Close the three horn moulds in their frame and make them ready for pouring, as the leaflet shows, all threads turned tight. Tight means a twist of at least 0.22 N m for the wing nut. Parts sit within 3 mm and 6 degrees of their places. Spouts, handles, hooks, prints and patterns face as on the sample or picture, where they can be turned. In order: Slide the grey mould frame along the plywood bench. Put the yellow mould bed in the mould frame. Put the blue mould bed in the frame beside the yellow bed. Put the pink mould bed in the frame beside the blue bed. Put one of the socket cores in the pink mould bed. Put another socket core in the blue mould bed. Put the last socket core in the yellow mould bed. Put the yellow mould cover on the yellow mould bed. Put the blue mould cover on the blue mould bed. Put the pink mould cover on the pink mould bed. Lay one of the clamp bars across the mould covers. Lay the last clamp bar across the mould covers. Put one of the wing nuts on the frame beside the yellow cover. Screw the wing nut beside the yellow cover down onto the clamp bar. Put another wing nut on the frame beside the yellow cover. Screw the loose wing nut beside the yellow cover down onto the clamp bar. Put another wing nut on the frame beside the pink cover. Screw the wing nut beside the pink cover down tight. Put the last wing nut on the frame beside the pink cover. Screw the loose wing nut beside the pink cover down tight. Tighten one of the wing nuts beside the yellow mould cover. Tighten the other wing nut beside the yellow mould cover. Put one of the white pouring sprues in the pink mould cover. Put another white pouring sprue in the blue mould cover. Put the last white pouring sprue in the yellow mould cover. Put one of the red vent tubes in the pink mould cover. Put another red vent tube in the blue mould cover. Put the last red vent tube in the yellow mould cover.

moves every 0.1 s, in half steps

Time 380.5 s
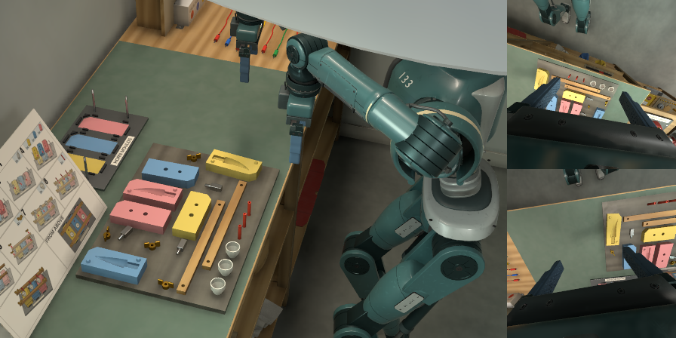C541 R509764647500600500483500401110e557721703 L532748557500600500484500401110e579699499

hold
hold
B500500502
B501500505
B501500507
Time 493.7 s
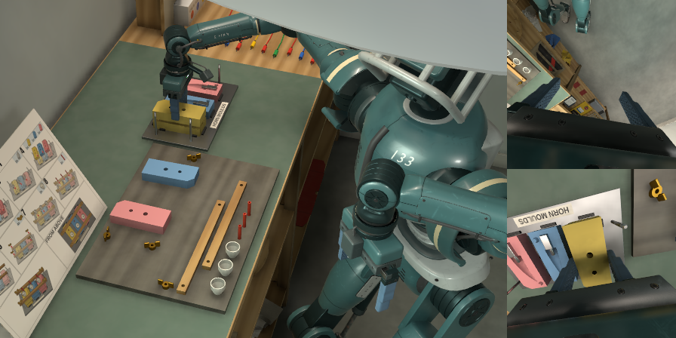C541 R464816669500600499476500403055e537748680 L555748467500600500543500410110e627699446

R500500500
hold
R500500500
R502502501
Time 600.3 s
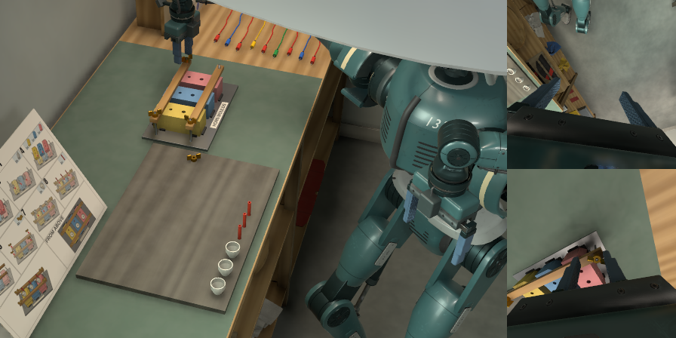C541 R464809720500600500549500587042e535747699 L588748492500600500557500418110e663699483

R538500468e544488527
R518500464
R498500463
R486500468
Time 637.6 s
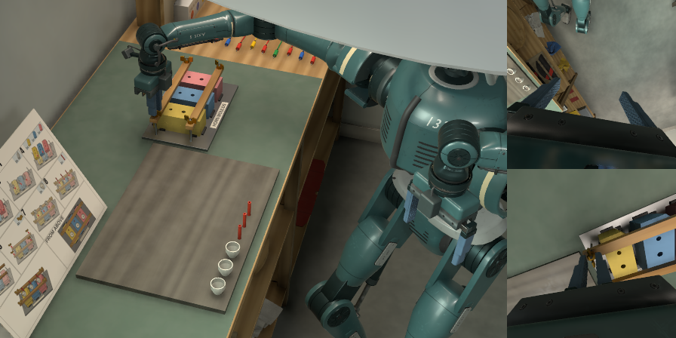C541 R449809659500600500541500591016e520755686 L588748492500600500557500418110e663699483

hold
R500494500
R503488499
R512476496
R530468493500502500500
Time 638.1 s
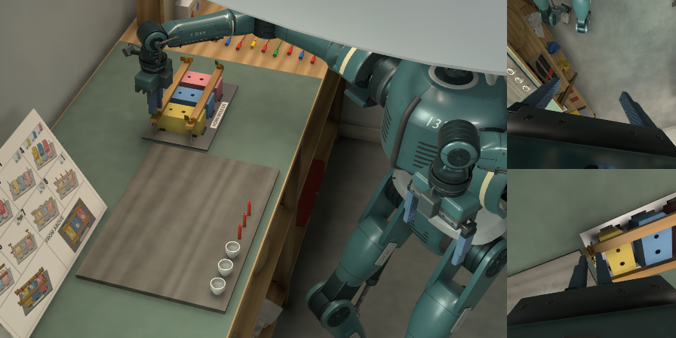C541 R450806658500600500541500591016e520754687 L588748492500600500557500418110e663699483

R566470484500508500500
R597480476501512498500
R594494477501510498500
R569506483499506497500
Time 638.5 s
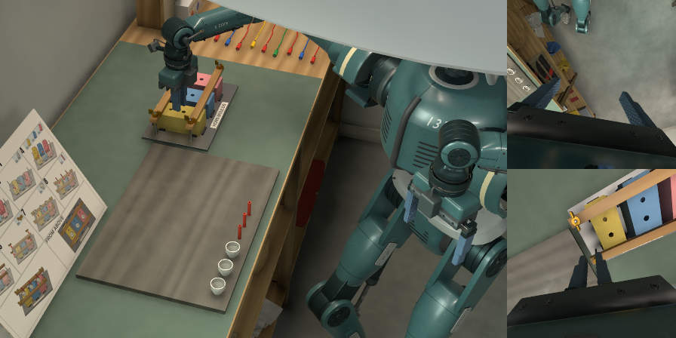C541 R467802654499600501547500588016e530747696 L588748492500600500557500418110e663699483

R537514491
R511516498
hold
hold
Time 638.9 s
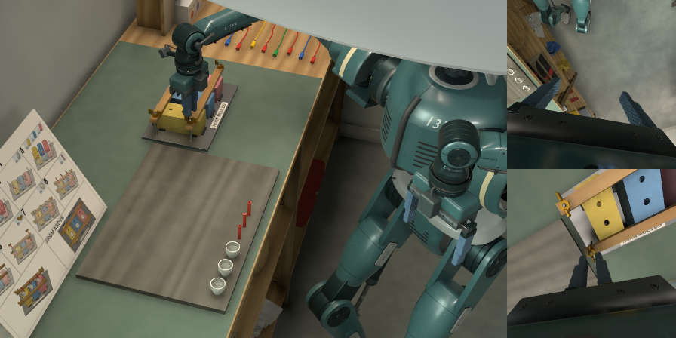C541 R472804653500600500548500588016e533745697 L588748492500600500557500418110e663699483

R500500500
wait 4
R500506500
R500510500499498502500
R500516500501496503500
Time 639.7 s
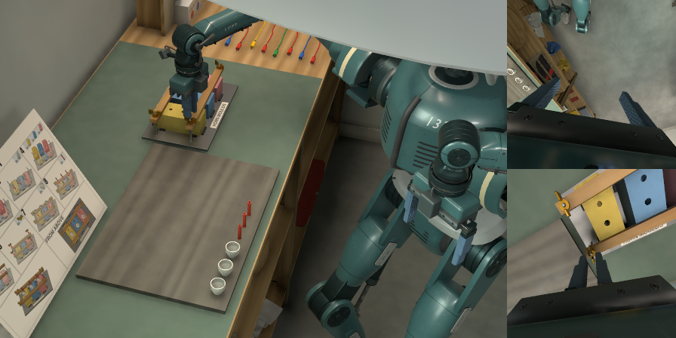C541 R472806653500600500547500588016e533745697 L588748492500600500557500418110e663699483

R500520500
R500518500
R500510500
hold
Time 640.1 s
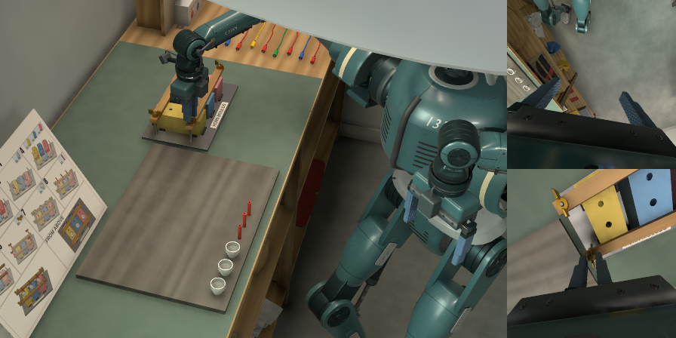C541 R472809653499600501546500589016e533745697 L588748492500600500557500418110e663699483

hold
R500500500500500500484
hold
hold
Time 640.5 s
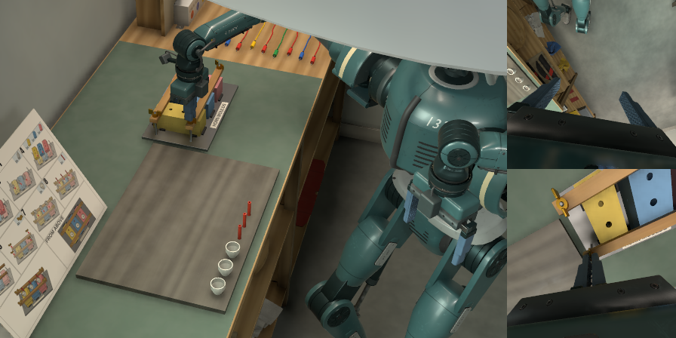C541 R472809653499600501546500589003e533745697 L588748492500600500557500418110e663699483

hold
hold
hold
R500500500498534499505
R500500500498568499500
